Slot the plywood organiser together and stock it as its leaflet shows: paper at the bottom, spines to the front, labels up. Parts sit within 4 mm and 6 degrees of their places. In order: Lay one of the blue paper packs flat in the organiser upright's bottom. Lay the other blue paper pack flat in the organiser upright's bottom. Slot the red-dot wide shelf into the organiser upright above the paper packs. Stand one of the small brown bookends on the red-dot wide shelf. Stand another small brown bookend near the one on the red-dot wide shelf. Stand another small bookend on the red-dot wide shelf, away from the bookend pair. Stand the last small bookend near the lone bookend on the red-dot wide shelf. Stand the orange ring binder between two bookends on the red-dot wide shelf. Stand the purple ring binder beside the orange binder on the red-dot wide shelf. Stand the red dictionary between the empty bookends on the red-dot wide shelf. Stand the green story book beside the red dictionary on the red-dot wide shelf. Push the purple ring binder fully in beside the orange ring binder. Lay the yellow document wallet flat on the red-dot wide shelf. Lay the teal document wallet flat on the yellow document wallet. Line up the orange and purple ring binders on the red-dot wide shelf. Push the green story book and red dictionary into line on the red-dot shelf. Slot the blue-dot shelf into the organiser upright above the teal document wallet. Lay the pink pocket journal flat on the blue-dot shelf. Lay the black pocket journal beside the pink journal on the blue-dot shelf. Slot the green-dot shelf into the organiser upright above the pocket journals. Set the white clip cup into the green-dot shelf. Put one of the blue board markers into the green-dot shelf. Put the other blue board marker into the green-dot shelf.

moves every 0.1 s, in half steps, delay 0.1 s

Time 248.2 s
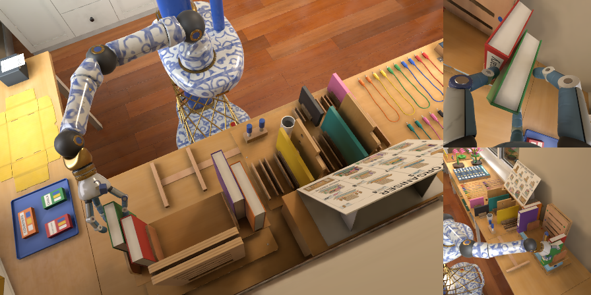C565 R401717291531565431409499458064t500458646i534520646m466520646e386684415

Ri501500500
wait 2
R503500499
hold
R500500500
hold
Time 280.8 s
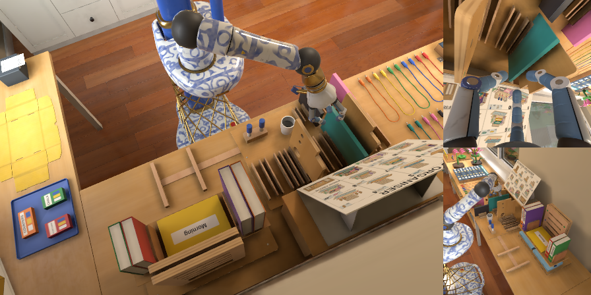C565 R573723374541590485583470547037t500473646i523513646m477513647e467644399

R569564512523500512500
R554550510517500507500
R538536507511500505500
R520518504
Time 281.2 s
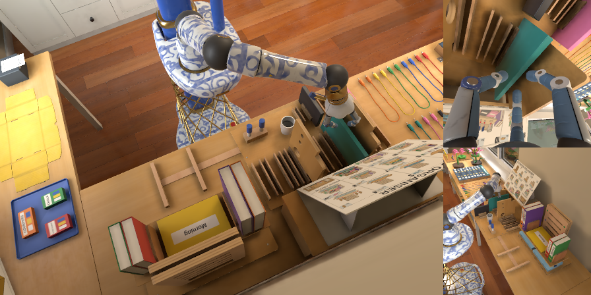C565 R586735376533594500585470543037t500473646i523513646m477513647e485660394

hold
hold
hold
hold
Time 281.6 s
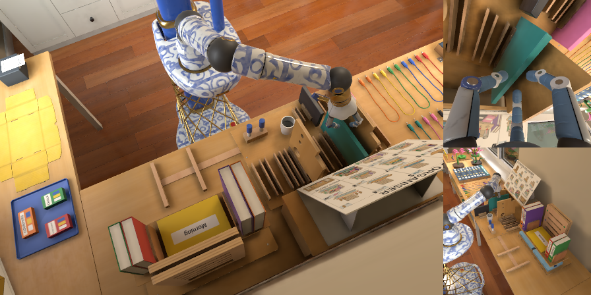C565 R588737377533594501585470543037t500473646i523513646m477513647e489663394

R509516493
R518532488500502500500e519532495
R519540491
R515538495
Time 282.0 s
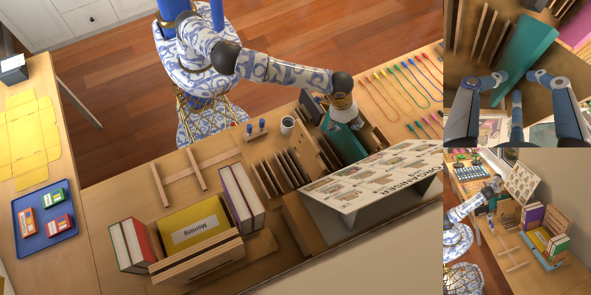C565 R590741375533595501586470542037t500473646i523513646m477513647e491666393

R512532498498500499500
R511526500
R504516500
hold
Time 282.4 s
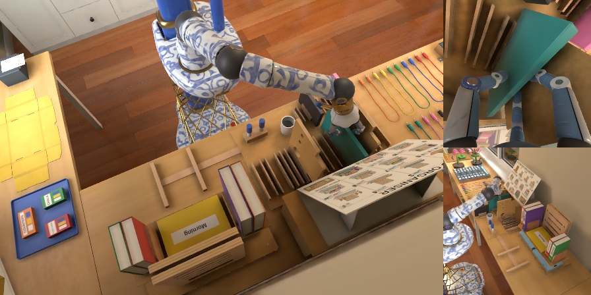C565 R592748375533595500586470542037t500473646i523513646m477513647e494671393

hold
Rt500502500i498499500m502499500
Rt500504500i496498500m504498500
Rt500504500
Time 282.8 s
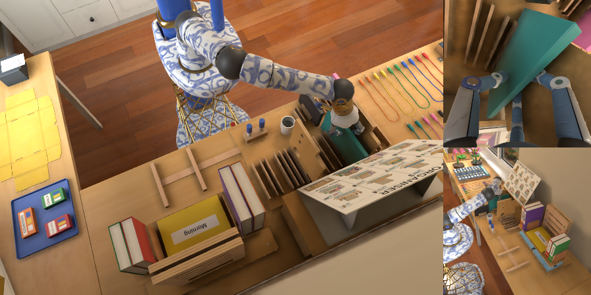C565 R592748375533594500586470542036t500474646i523513646m477513647e494671393

Ri496498499m504498499
Rt500509497i488493495m512493495
Rt500502499i498498499m503498499
Rt500507497i491495496m509495496
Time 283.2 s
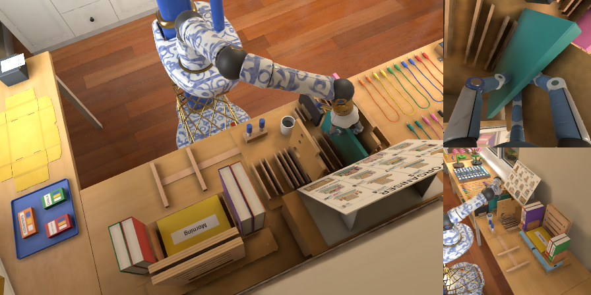C565 R592748375533594500586470542021t500479646i515509645m485509645e494671393

Rt500515493i484490490m516490490
Rt500521489i477486484m523486484
hold
Rt500521490i484487488
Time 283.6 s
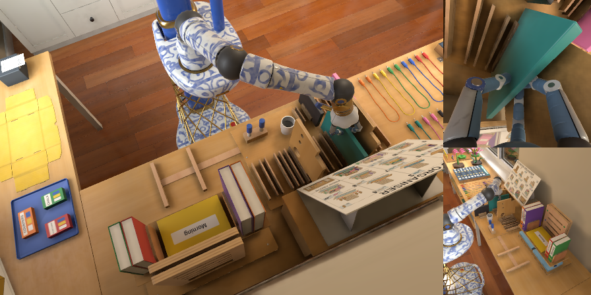C565 R592748375532595500586471542010t500481645i506508641m494508641e494671393

Rm515487488
Rt500521489
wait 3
R502490501498500504500
R504480502496502509500
R503468503495502511500
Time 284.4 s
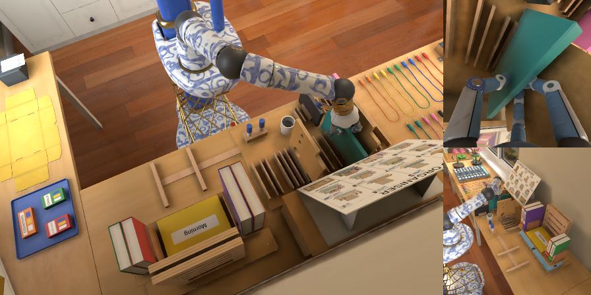C565 R592748375531595499586472543010t500481645i505508642m494508642e495671394

R501460503496502509500
R498456499497502507500
R496458498497502507500
R494466498496502509500
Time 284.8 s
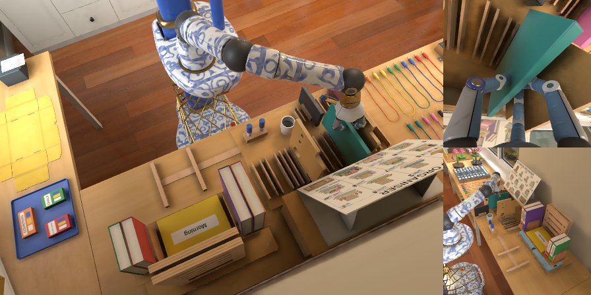C565 R593740375524597496589480542009t500481645i505508641m494507642e499667398

R494474498495502513500
R494478498494502515500
R494476498491502516500
R492468499491502516500
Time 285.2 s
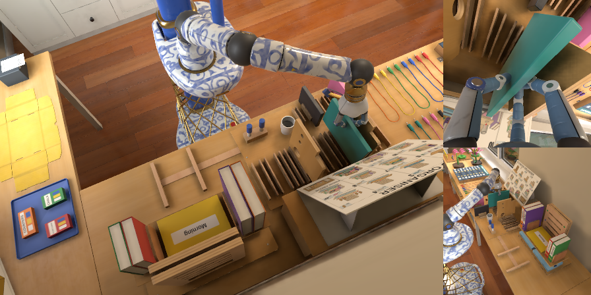C565 R591735374516598492590489541008t500481645i505507641m494506641e503666402

R493458501493502517500
R492446508495502511500
R491436516
R490430519
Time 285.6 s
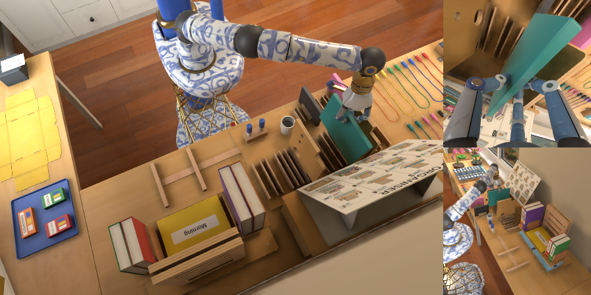C565 R590726374505599487592500540008t500481645i505507641m494506641e508664407

R490432519e493474510
R492442518e497480507
R495454513
R497472507
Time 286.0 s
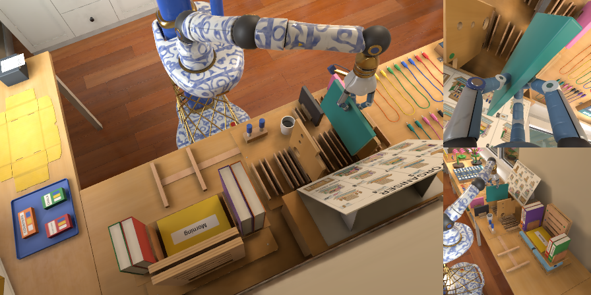C565 R588713378505599487592501540008t500481645i505506641m494506641e506658409

Rt500522489m515490489
hold
hold
hold
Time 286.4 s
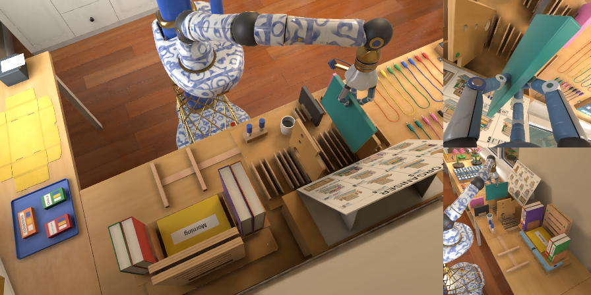C565 R587709379505599487592501540008t500481646i505507641m494506641e506657410

R481480490502504496500
R459458478505510493500
R440438466507516490500t500522488m515488489
R434430461508518486500
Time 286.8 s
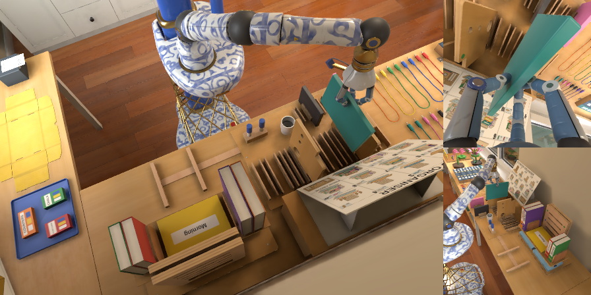C565 R584705377507599488593498537008t500481646i505507641m494506641e502654409

R428424459506520485500
R425424457504522484500i487488489
R425426455504522484500e422464493
R424430453502524486500e425470497
